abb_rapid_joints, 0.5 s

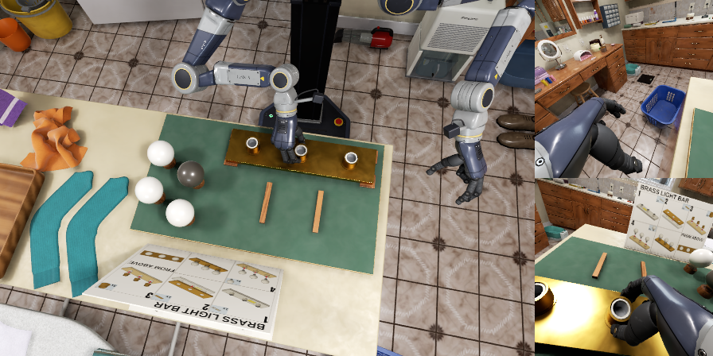R joints 34 46 -99 117 7 -86 102, 416 1 921, 11 37 -92, 96 -27 0, 38, tips 15 17 125, 24 71 125, 5 68 124, -10 43 56, -22 42 51. L joints 83 99 -105 108 54 -44 101, 507 395 1016, 32 -29 -90, -68 -74 0, 86, tips 15 4 124, 24 -97 125, 7 -97 125, -10 -41 66, -21 -39 59. Torso joints 615. Base. Camera 840 16 1895, -32 -10 -94, -13 99 -6
T_ROB_R: MoveAbsJ [34.0,45.8,-98.9,116.7,6.5,-86.2,101.8], vmax, fine, tool0;
T_ROB_R: g_MoveTo 37.7;
T_ROB_R: Set_thumb [15.1,16.6,124.6];
T_ROB_R: Set_index [23.6,70.5,125.4];
T_ROB_R: Set_middle [5.2,68.1,124.2];
T_ROB_R: Set_ring [-10.4,43.1,56.3];
T_ROB_R: Set_little [-21.9,42.0,51.3];
T_ROB_L: MoveAbsJ [83.5,99.0,-105.2,107.5,54.0,-43.9,100.7], vmax, fine, tool0;
T_ROB_L: g_MoveTo 86.1;
T_ROB_L: Set_thumb [15.1,3.9,124.5];
T_ROB_L: Set_index [23.8,-97.3,125.5];
T_ROB_L: Set_middle [6.8,-97.1,125.1];
T_ROB_L: Set_ring [-9.6,-40.5,65.7];
T_ROB_L: Set_little [-21.0,-39.4,59.4];
Set_torso [614.8];
Set_base [0.0,0.0,0.0];

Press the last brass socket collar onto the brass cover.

T_ROB_R: MoveAbsJ [32.8,46.5,-96.3,117.9,8.6,-88.1,100.8], vmax, fine, tool0;
T_ROB_R: g_MoveTo 62.5;
T_ROB_R: Set_thumb [15.1,3.9,124.2];
T_ROB_R: Set_index [23.8,88.1,125.6];
T_ROB_R: Set_middle [5.8,89.6,124.7];
T_ROB_R: Set_ring [-10.4,41.6,59.3];
T_ROB_R: Set_little [-21.4,40.5,54.3];
T_ROB_L: MoveAbsJ [83.5,99.0,-105.3,107.5,54.0,-43.9,100.7], vmax, fine, tool0;
T_ROB_L: g_MoveTo 86.4;
T_ROB_L: Set_thumb [15.3,3.6,124.5];
T_ROB_L: Set_index [23.7,-97.8,125.6];
T_ROB_L: Set_ring [-9.7,-40.7,65.0];
T_ROB_L: Set_little [-21.4,-39.1,58.6];
Set_base [0.0,-0.1,0.0];
